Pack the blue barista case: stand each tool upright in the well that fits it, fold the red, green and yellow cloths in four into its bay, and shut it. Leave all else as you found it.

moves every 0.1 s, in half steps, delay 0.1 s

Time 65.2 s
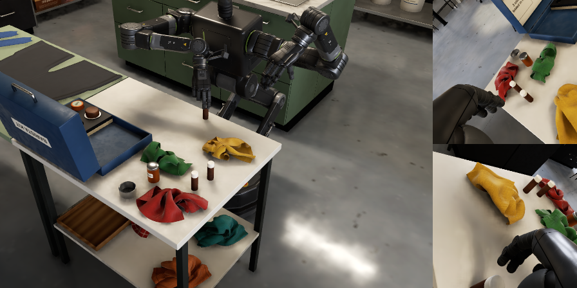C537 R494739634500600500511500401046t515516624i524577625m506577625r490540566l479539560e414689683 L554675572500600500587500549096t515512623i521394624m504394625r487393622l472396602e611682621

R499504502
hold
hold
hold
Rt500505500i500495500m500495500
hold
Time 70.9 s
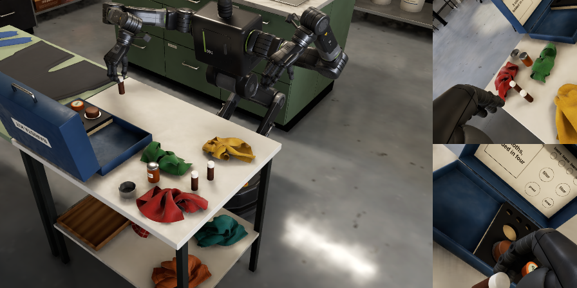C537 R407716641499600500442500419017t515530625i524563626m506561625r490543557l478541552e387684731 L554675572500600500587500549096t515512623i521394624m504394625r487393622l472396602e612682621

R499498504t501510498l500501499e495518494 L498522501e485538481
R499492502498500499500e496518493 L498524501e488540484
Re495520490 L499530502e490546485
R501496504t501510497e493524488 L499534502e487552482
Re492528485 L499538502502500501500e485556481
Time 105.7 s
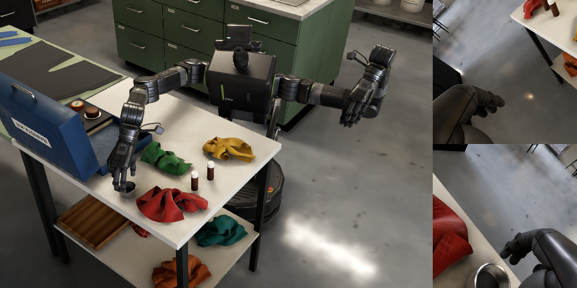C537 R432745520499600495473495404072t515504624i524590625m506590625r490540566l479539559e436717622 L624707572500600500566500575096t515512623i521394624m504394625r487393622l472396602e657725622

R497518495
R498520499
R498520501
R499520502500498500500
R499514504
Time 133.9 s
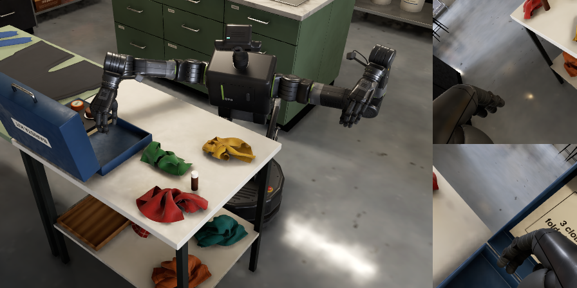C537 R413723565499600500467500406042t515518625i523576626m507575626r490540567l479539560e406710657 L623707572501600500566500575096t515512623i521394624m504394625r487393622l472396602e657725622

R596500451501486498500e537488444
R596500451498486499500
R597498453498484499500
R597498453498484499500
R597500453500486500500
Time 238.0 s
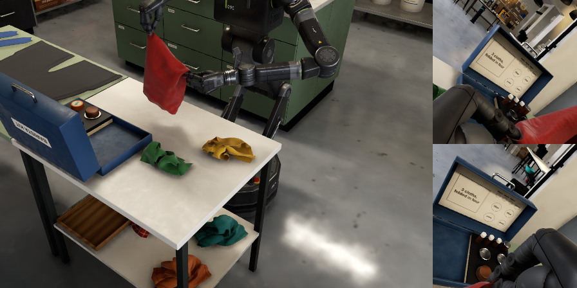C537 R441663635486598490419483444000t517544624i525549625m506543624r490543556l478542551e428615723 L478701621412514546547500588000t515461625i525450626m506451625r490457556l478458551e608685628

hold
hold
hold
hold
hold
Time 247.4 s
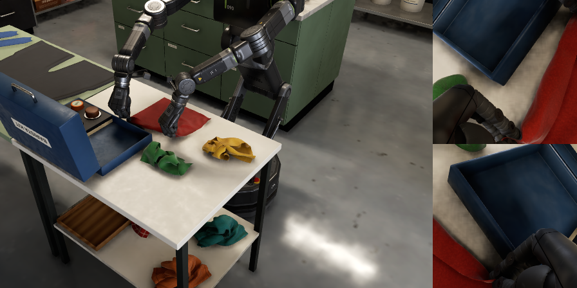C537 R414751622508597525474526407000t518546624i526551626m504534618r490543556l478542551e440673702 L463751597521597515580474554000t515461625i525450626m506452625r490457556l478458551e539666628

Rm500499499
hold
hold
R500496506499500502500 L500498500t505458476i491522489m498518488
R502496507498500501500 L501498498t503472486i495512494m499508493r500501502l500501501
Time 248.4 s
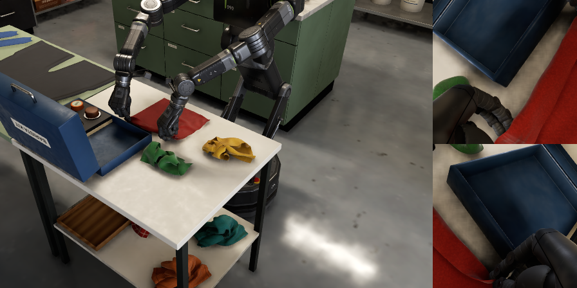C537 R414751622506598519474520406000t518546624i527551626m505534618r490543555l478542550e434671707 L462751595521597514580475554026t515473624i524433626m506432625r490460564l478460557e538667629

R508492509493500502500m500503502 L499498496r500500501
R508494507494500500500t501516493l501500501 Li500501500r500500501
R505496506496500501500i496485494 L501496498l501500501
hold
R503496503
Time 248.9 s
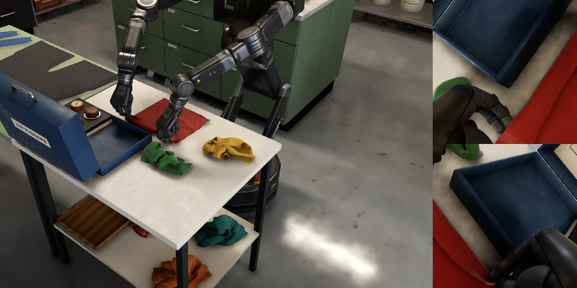C537 R415750624505599514473515405000t515547623i526551626m505537619r490544555l478542551e429668712 L461751594521597514580474554031t515476624i524431625m506430625r490460566l479460559e537668631

R504496501i493488495
hold
hold
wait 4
R501496502498500501500 L504496501
hold
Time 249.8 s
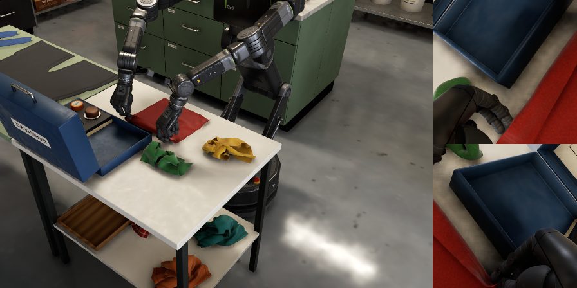C537 R415750624505599514473515405000t514548623i524551626m505537620r490544555l478542551e429668712 L461751594521597514580474554031t515476624i524431625m506430625r490460566l479460559e536668631

hold
R504498501
L503498503
hold
hold
hold
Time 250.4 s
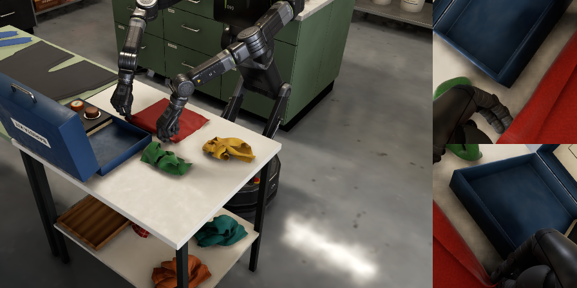C537 R415750624504599513473514405000t514548623i524551626m505537620r490544555l478542551e429668712 L461751594521597514580474554031t515476624i524431625m506430625r490460566l479460559e537668631

L501494498499500502500t500503500i500497500m500497500
L498490493499500504500
L495486488496500505500t500502500m500498500
L492482485496500505500
L493476488496500507500
L498474493496500507500
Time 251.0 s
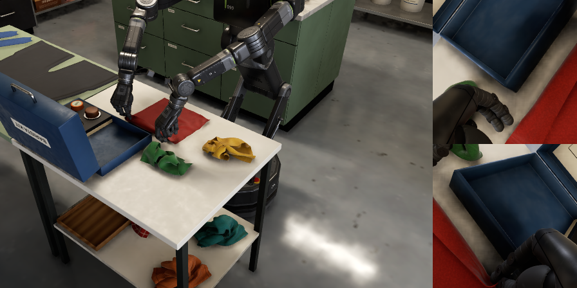C537 R415750624504599513473514405000t514548623i524551626m505537620r490544555l478542551e429668712 L460749591518598512581478555036t515479624i524428625m506428625r490460566l479460559e536668631

L501470496494500507500
L502470499494500507500e515472486
L502468499496500507500e510468486
L502468499496500507500e512472487
L501470498496500507500e518484489
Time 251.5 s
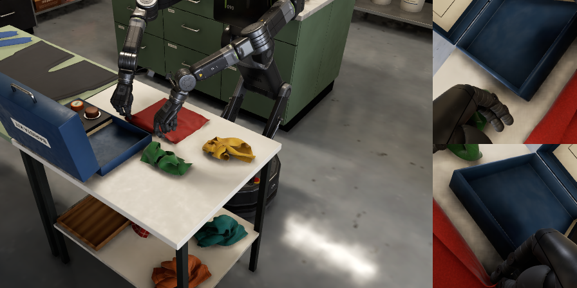C537 R415750624504599513473514405000t514548623i524551626m505537620r490544555l478542551e429668712 L459743590513599508582485555036t515479624i524428625m506428625r490460566l479460559e540661627

L502470499496500507500e516486488
L502474499e510484495
L502478501497500503500e506490495
Le502498499
L502496501499500502500
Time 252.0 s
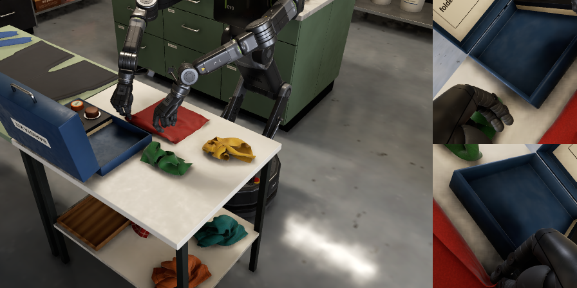C537 R415750624504599513473514405000t514548623i524551626m505537620r490544555l478542551e429668712 L458736589508600505583491556036t515479624i524428625m506428625r490460566l479460559e544657624

hold
hold
hold
L505502506500498500500t500503500i500497500m500497500
L507508506498494501500t500509500i500491500m500491500
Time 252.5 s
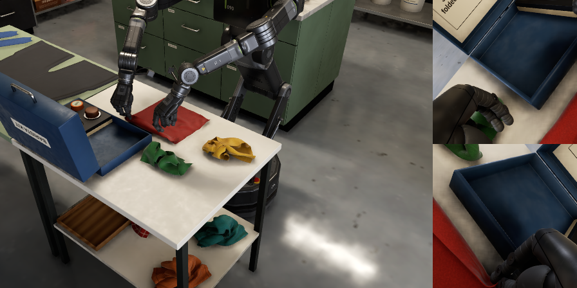C537 R415750624504599513473514405000t514548623i524551626m505537620r490544555l478542551e428668712 L458736589507600505583492556036t515479624i524428625m506428625r490460566l479460559e544657624

L510514509497490503500t500514500i500486500m500486500
L511518512496490505500t500512500
L513522512496488505500
L511522512496488505500m500498500
L511520512496488505500
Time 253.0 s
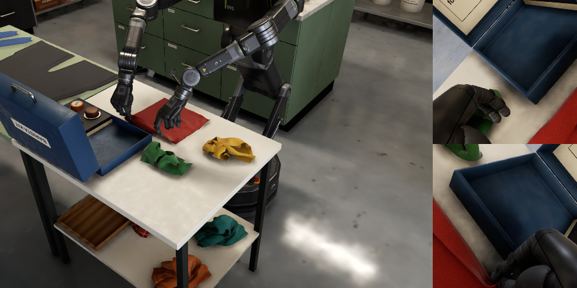C537 R415750624504599513473514405000t514548623i524551626m505537620r490544555l478542551e428668712 L460741591503600503577496563065t515493624i524413625m506413625r490460566l479460559e546656623

L513522514496488505500e507514498
L511520512497490503500e504516499
L508520509497492503500e504518501
L505518506
L503518505
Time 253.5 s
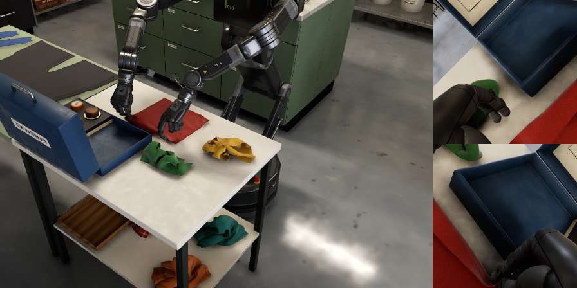C537 R415750624504599513473514405000t514548623i524551626m505537620r490544555l478542551e429668712 L462747593500600500572500570066t515494624i524413625m506413625r490460566l479460559e547658623

L501514502
L501514502
L501516502
L501516502
L502512501
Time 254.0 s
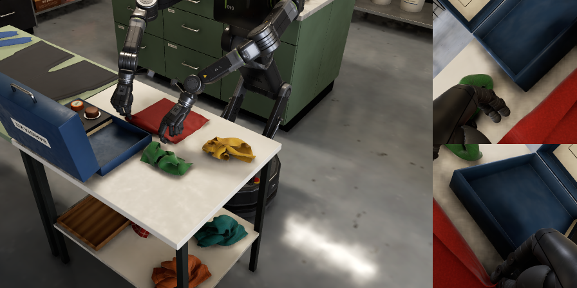C537 R415750624504599513473514405000t514548623i524551626m505537620r490544555l478542551e429668712 L462752593500600500572500570066t515494624i524413625m506413625r490460566l479460559e547662624

L504508501
hold
L501500502
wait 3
L500496500t500493500i500506500m500506500
L499496498t500488500i500512500m500511500
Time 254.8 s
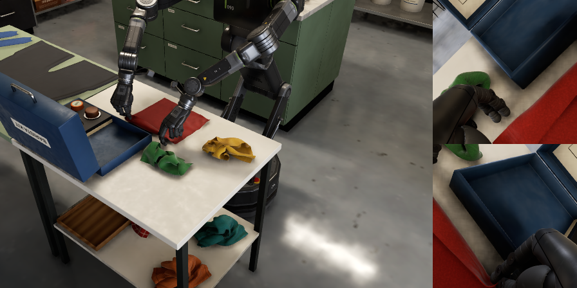C537 R415750624504599513473514405000t514548623i524551626m505537620r490544555l478542551e429668712 L462754593500600500572500570066t515494624i524413625m506413625r490460566l479460559e546664624

L497498497t500487500i500512500m500512500e499514504
L497498497t500489500i500511500m500512500e499518504
L499498498t500492500i500505500m500505500
L499498498t500498500i500504500m500504500
L498498499t500498500
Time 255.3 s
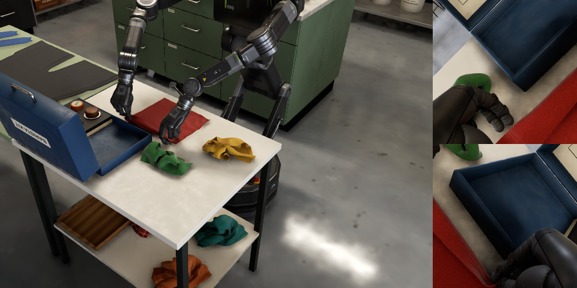C537 R415750624504599513473514405000t514548623i524551626m505537620r490544555l478542551e429668712 L461754592500600500572500570034t515478624i524429625m506429625r490460566l479460559e546666625

L496496499t500496499i500504499m500504499r500500499
L497496497t500499500i500501500m500501500r500500499
L497498497t500496500i500502500m500502500
L499498498t500501501i500499501m500499501r500500501
L499498498m500499500
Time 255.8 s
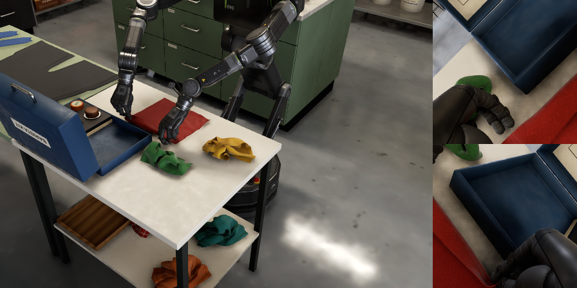C537 R415750624504599513473514405000t514548623i524551626m505537620r490544555l478542551e429668712 L460754591500600500572500570028t515475624i524432625m506432625r490460566l479460559e545666626

L499496496
L499498498
L498498499
hold
hold
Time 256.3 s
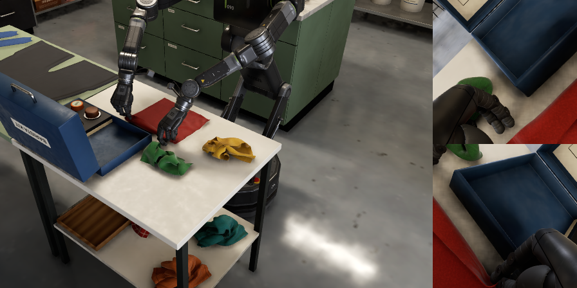C537 R415750624504599513473514405000t514548623i524551626m505537620r490544555l478542551e429668712 L459754590500600500572500570030t515476625i524431626m506431625r490460566l479460559e544667626

hold
L503496503t500505499i500495499m500496500
L505496504t500510499i500490499m500490500
L507496504t500511500i500489500m500489500
L507496504t500507500m500493500
L507496504
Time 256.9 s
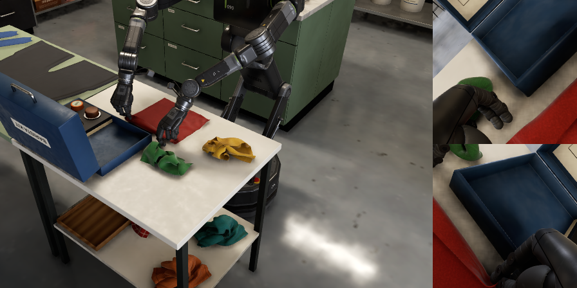C537 R415750624504599513473514405000t514548623i524551626m505537620r490544555l478542551e429668712 L459753590500600500572500570047t515484624i524422625m506422625r490460566l479460559e544667626

L507496504
L507496504
L505496504
hold
L503496503
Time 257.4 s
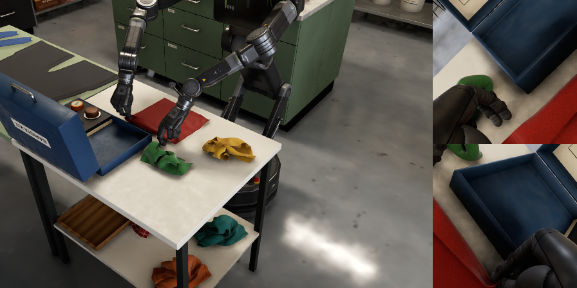C537 R415750624504599513473514405000t514548623i524551626m505537620r490544555l478542551e429668712 L461753591500600500572500570053t515487624i524419625m506419625r490460566l479460559e546666625

hold
hold
hold
L501500502
hold
L501502502
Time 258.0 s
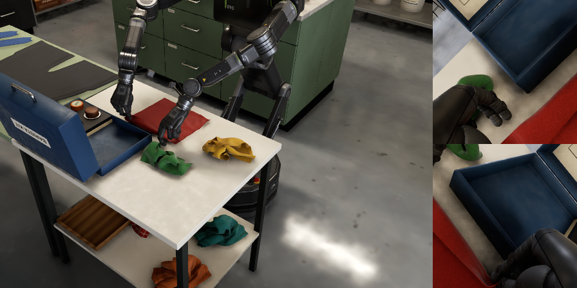C537 R415750624504599513473514405000t514548623i524551626m505537620r490544555l478542551e429668712 L461753591500600500572500570053t515487624i524419625m506419625r490460566l479460559e546666625

hold
L501502502e501516502
Le504518501
hold
L502498501500500500500
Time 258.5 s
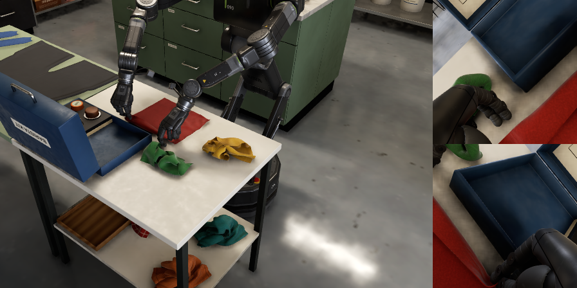C537 R415750624504599513473514405000t514548623i524551626m505537620r490544555l478542551e429668712 L461754591500600500572500570053t515487624i524419625m506419625r490460566l479460559e546668625

hold
hold
hold
L500498500t500494500i500506500m500505500
L497496497t500488500i500511500m500511500
L495496496t500496500i500505500m500505500
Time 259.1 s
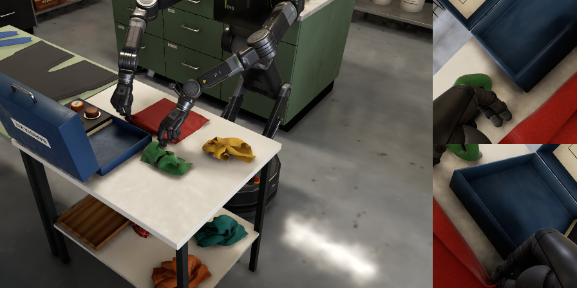C537 R415750624504599513473514405000t514548623i524551626m505537620r490544555l478542551e429668712 L461754590500600500572500570047t515484624i524423626m506422625r490460566l479460559e546669625

L495496494t501489499i499505499m500504499r500500498
L495498494t500500501i500503500m500502500r500500499
L495498494t500498500i500504500m500504500
L495498496t500498500i500501500m500501500
L495498494t501481495i499509498m500508498r500500498l500500499
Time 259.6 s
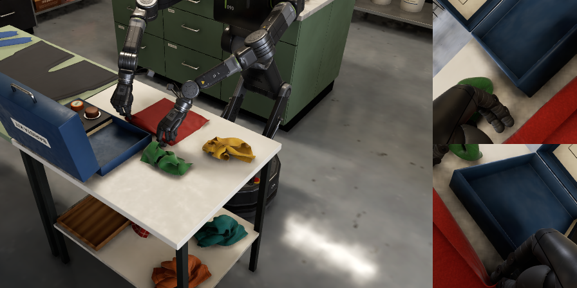C537 R415750624504599513473514405000t514548623i524551626m505537620r490544555l478542551e429668712 L459754589500600500572500570031t515477624i524431625m506430625r490460566l479460559e544670627

L495498496t500499500i500501500m500502500r500500501l500501501
L495498494t500495499i500503500m500503500r500499500l500501500
Lt499508502i501496501m500498501r500500501l500500501
hold
Lt500506501
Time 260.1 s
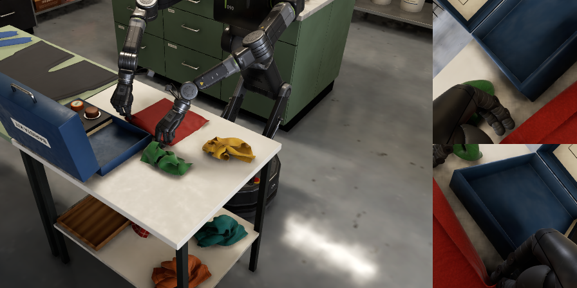C537 R415750624504599513473514405000t514548623i524551626m505537620r490544555l478542551e429668712 L457754587500600500572500570023t515471624i524433625m506433625r490460566l479461560e542671628

hold
Lt500503500
hold
hold
L500498500t500502501
L497498497
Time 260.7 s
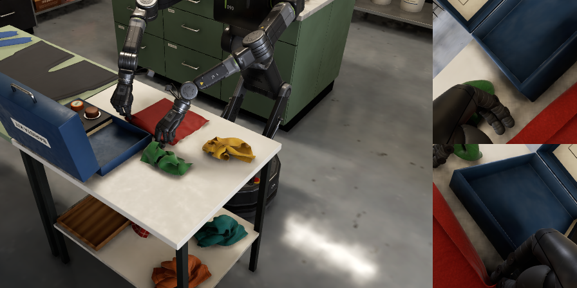C537 R415750624504599513473514405000t514548623i524551626m505537620r490544555l478542551e429668712 L457754587500600500572500570029t515475624i524432625m506432625r490460566l479461560e542671628

L495498494
L495498494t501499500
Lt501498500
hold
Lt501498499
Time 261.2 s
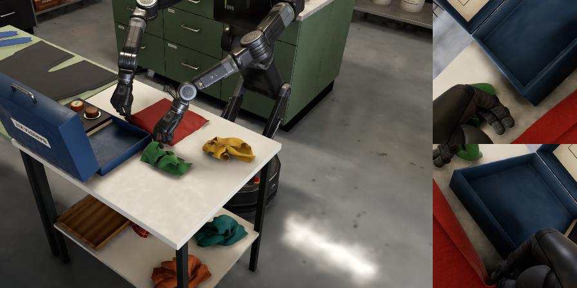C537 R415750624504599513473514405000t514548623i524551626m505537620r490544555l478542551e429668712 L456754586500600500572500570030t515476625i524432625m506432625r490460566l479461560e540672630

Lt500498499
Lt500498499
hold
Lt500498500i500503500m500502500
L500498500t500497500i500505500m500504500
L497498497i500505500m500504500
L495498494t500497500i500505500m500504500
L495498496t500497500i500505500m500504500
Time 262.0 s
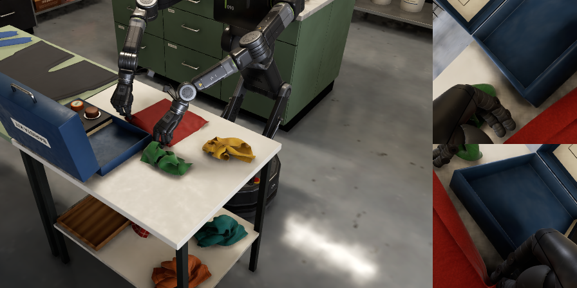C537 R415750624504599513473514405000t514548623i524551626m505537620r490544555l478542551e429668712 L455754585500600500572500570021t515472624i524436625m506436625r490460566l479461560e539673630

L497496495t500497500i500505500m500504500
L497496495t500497500i500505500m500505500
L495498494t500497500i500505500m500505500
L497498497t499497500i500506500m500505500
Lt499496500i500506500m500505500
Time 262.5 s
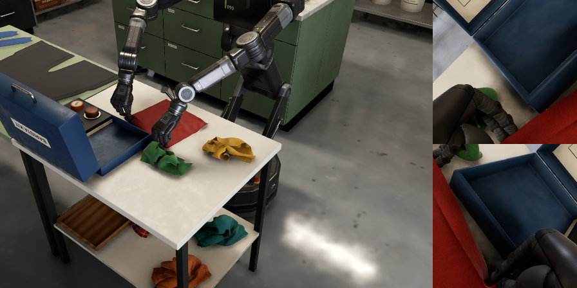C537 R415750624504599513473514405000t514548623i524551626m505537620r490544555l478542551e429668712 L454754583500600500572500570009t515468624i524444626m506443625r490460566l479461560e536674633

Lt500496500i499506499m500505500
L501498502t500496500i499506499m500505500
Lt500496500m500505500
Lt500495500m500505500
Lt500493500
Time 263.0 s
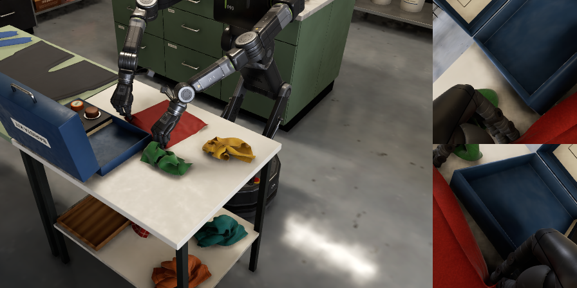C537 R415750624504599513473514405000t514548623i524551626m505537620r490544555l478542551e429668712 L453754583500600500572500569001t514465625i524450625m507449626r490460566l479461560e535675634

Lt502483494i497508497m499509495r500500499l500500499
Lt504467485i494516493m497517490r500500497l501500497
Lt507456475i492522488m496523485
Lr500500497l501499497
Li491519490r500500497
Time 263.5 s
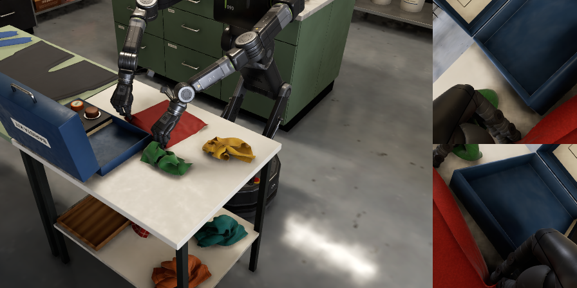C537 R415750624504599513473514405000t514548623i524551626m505537620r490544555l478542551e429668712 L453754583500600500572500570000t514464625i525453625m507450627r490460563l479461557e535675634

Lt507457476r500500497l500500498
Lr500500497l500500498
Ll500500498
R501494502 L505494504r500499497l500499498
R505488506498502501500 L508486507500502500500l500499498
R505480510493502504500 L515474513500506500500l500499498
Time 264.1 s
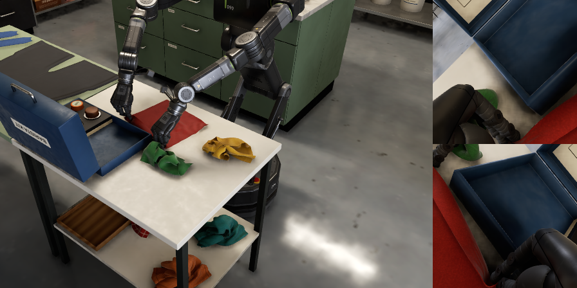C537 R415750624504599513473514405000t514548623i524551626m505537620r490544555l478542551e428668712 L453754583500600500572500570000t514464625i524452625m507450627r490460559l479460553e536675634

R510472515488502505500 L520460518500508500500r500499499
R511468520486504504500 L523454521500510500500l500499499
R513468520486504504500 L524454524500510500500r499499499e539454467
R516472523487504502500 L526460526499508502500r499499499
R523476529487504502500 L529466529496508505500r500499499
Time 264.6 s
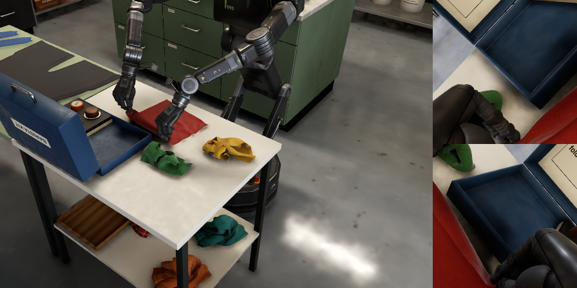C537 R417744627501600504470504405000t514548623i524551626m505537620r490544555l478542551e422661720 L458746587500600499576500564000t514464625i524453625m507450627r490458557l478458551e545666625

R528478533489504503500 L534476535496508507500
R533480537491504504500e481492538 L535478537495508509500r500499500
R533480539491504504500e482498541 L535478537495508509500
R533482539491504504500e484504541 L535478537493508508500
R533484539489504503500e486512542 L535480537493508508500
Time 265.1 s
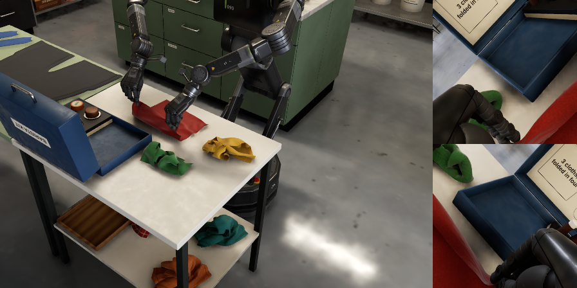C537 R423738634498600493467493406000t514548623i524551626m505537620r490544555l478542551e416658731 L465739595494600495580508559000t514464625i524453625m507450627r490457556l478458551e559659619

R533484539489504503500e486510540 L535480537495508509500
R533484539491504504500 L535484537495508509500
R533488539490504505500 L534488539493506508500
R533494539488502505500 L534494539493504508500
R533504539488502505500t503517492i496485494 L534502539493502510500e541524502
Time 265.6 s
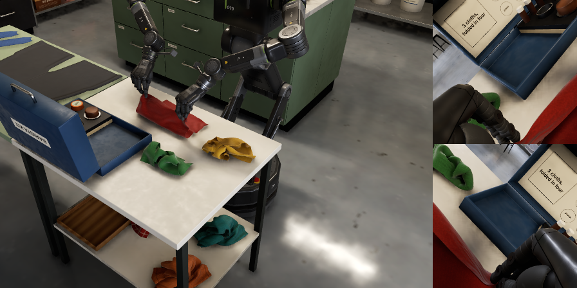C537 R431735644494599484464483408000t514548623i524551626m505537620r490544555l478542551e412662741 L473735605485598490583518553000t514464625i524453625m507450627r490457556l478458551e573660616

R533508539488500505500t503515493i496486494 L534508539495500511500
R533508539488500505500 L534508539494500513500
R529510536491500504500 L532508534495500511500
R523506528491500504500 L525506528493500508500
R516502517 L515502519
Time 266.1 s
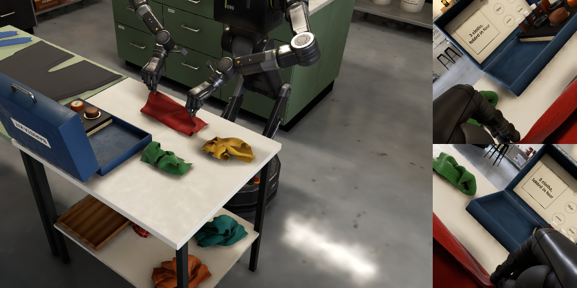C537 R439736653490596474464472411000t514548623i524551626m505537620r490544555l478542551e412669750 L481736614476596485581529551000t514464625i524453625m507450627r490457556l478458551e585668617

R508500509
L504498501
hold
L502498501
hold
